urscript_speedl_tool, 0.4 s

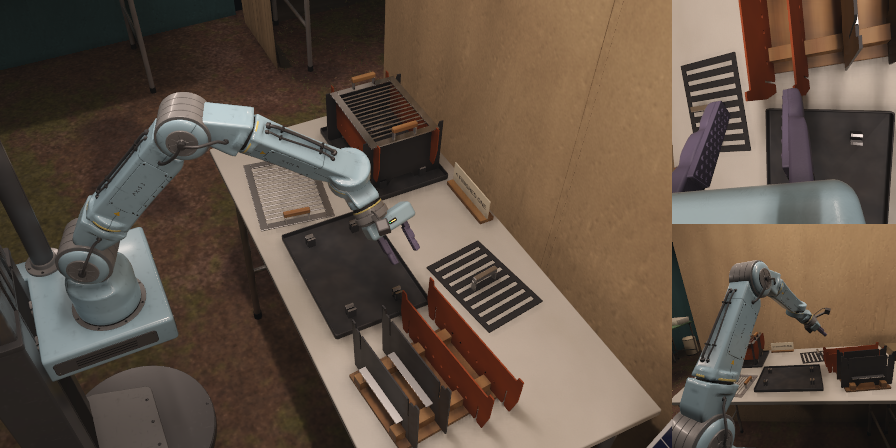R 93 1058 938, 47 73 -49, -82 16 -54, 43. Base. Camera 1300, -2 72 70, 100 2 0

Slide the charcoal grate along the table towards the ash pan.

speedl(in_tool([-0.041, -0.147, 0.082, 0.37, -0.11, -0.58]), a=5)
rq_move(103)
set_base([0.000, 0.000, 0.000])
